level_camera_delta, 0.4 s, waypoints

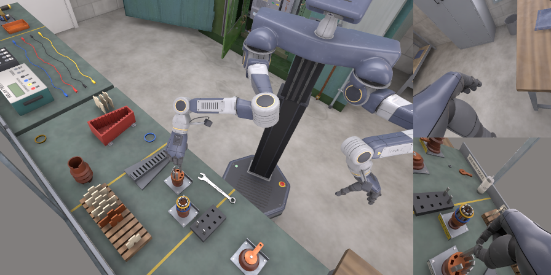R -56 862 549, -2 100 -7, -18 -7 -98, 0, tips 15 39 124, 16 55 125, 6 45 63, -10 43 56, -22 42 51. L 583 802 389, -9 99 -8, -98 -7 18, 96, tips 15 12 123, 21 -106 124, 4 -106 125, -13 -107 122, -28 -104 102. Base. Camera 1051, 5 78 62, 100 -6 0

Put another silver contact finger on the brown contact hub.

R484520529500487499500t501510497i501489496m500500500r500500500l500500500 L500500500500500500500 B500500500
